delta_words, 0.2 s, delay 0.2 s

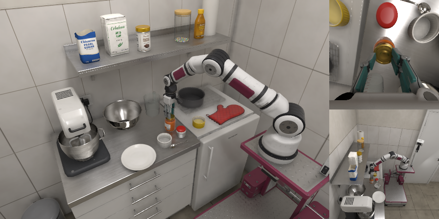R 30 816 1118, -1 100 1, -64 0 -77, 43. Camera 1810, 0 57 82, 100 1 0

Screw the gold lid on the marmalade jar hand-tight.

R right 1 up 4 near 4 tipnear 1 cw 14 open 5
